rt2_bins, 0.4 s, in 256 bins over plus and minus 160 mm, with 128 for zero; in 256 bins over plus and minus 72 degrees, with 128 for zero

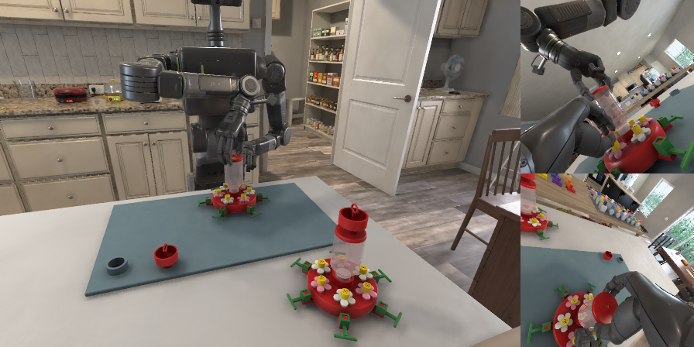R 379 -24 171, 0 1 -100, 70 -72 -1, 50, tips 14 13 124, 24 78 125, 6 79 125, -10 42 56, -22 42 51. L 340 5 82, 79 -24 -56, -54 16 -83, 2, tips 16 -39 123, 24 -56 125, 6 -56 125, -10 -40 66, -21 -39 59. Base. Camera 1160 -194 462, -87 29 -39, 31 95 2

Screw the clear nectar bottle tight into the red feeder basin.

0 128 128 128 128 128 101 161 128 128 128 128 128 128 128 128 128 128 128 128 128 128 128 128 128 128 128 128 128 163 128 127 129 128 128 128 128 128 128 128 128 128 128 128 128 128 128 128
